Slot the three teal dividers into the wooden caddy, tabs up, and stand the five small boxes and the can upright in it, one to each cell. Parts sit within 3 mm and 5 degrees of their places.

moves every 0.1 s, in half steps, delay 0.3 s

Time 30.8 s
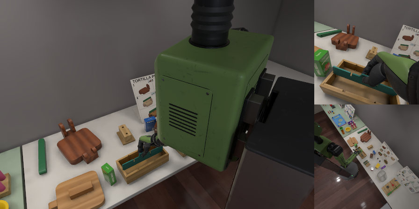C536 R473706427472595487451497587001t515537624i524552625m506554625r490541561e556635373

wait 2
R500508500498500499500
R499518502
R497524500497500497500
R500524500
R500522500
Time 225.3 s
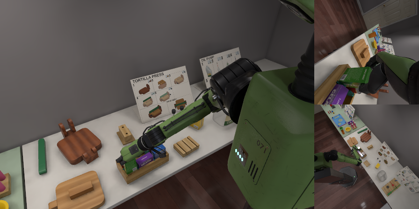C536 R459695410471583548415501447050t515513624i524578625m507578625r490543556e555623424

hold
hold
R502498501
hold
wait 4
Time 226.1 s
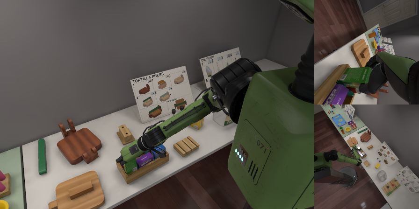C536 R459695411471583548415501447050t515513624i524578625m507578625r490543556e555623425

hold
R500508497502498501500
R498520496
R500528497503498500500
R500530497
R501528498500500500500
R501526498
R501518498
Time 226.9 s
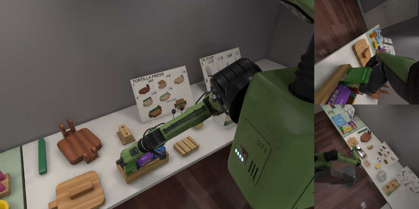C536 R459699410470582549416502446050t515513624i524578625m507578625r490543556e556628420

R501510498
R500504500
Rt504538490
hold
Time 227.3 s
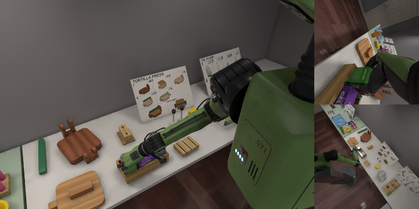C536 R459704410470582548416501446050t515513624i524578625m507578625r490543556e556630417

hold
hold
hold
hold
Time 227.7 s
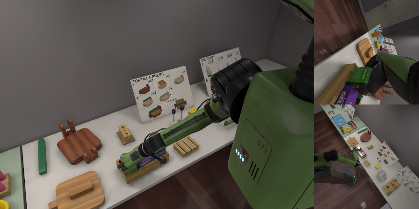C536 R459705410470582548416501446050t516513624i524577625m506577625r490543556e556631417

Rt501520497i499490499m499490498
Rt499500500i500499500m500499500
Rt500499500i500501500m500501500
Rt500498500i500503500m500503500
Rt500498500i500504500m500504500
Rt500494500i500508500m500507500r500499502
Rt499494500i500507500m500508500r500499505
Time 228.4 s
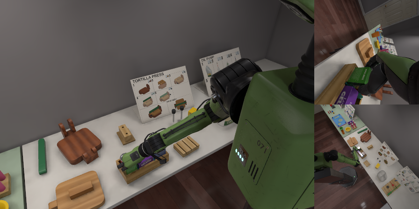C536 R459705410470582548416501446055t516509625i524579625m506579626r490543556e556631417

Rt499497500r500499505
Rt499500500r500499506
Rr500499505
Rt500501500r500499504
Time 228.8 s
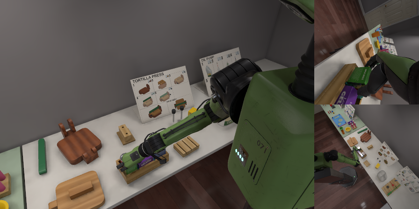C536 R459705410470582548416501446068t516504625i524587626m506588626r490542560e556631417

Rt500501500
hold
hold
R500488500t500494500i500507500m500506500
R499474502
